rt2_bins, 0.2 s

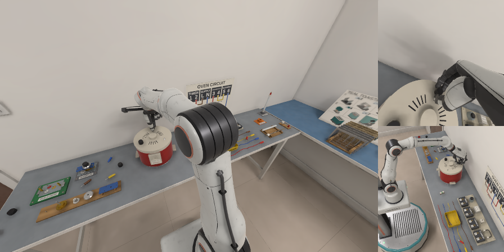R 710 97 176, -2 -1 -100, 99 -15 -1, 17, tips 22 47 176, 34 86 178, 9 86 178, -14 60 80, -31 60 73. Camera 21 124 682, 73 -30 -61, -38 -92 0

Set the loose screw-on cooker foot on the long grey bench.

0 128 128 128 128 128 166 250 128 128 128 128 128 128 128 128 128 128 128 128 128 128 128
